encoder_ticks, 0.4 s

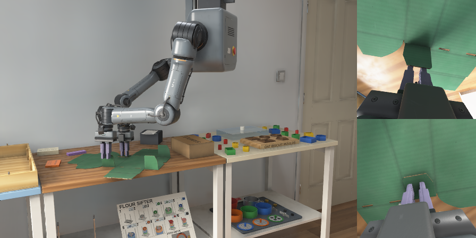R joints 65 -7 -117 43 -56 -1 49, 492 9 22, 1 1 -100, 99 12 1, 16. L joints 10 2 1 83 -46 -94 -39, 469 232 67, -1 9 -100, -99 -12 0, 16. Torso joints 637. Base. Camera -456 1664 515, 35 -92 -16, -94 -35 -2
2783,1963,722,2532,1412,2032,2602,16,2160,2075,2055,2988,1529,975,1609,16,637,0,0,2048

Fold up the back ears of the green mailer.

2771,1958,713,2521,1415,2030,2600,16,2171,2046,2014,2945,1554,1027,1631,16,636,0,0,2048
